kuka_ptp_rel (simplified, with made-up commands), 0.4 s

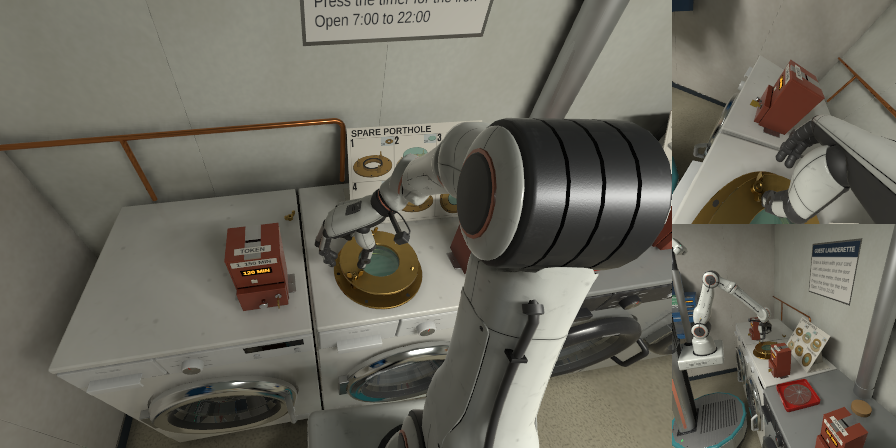R joints 8 12 119 30 62 -130, 519 73 939, 0 -1 -100, 27 96 -1, 53, tips 27 25 178, 33 100 178, 9 100 178, -14 57 94, -31 55 84. Torso joints 519. Base. Head -6 46. Camera 22 148 1587, 69 -7 -72, -10 -99 0

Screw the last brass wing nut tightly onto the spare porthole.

PTP_REL {A1 -4.22, A2 1.64, A3 -2.77, A4 12.21, A5 -9.90, A6 2.29}
GRIP(45.7)
SET_thumb({thumb_x -6.4, thumb_y 8.6, thumb_z -1.2})
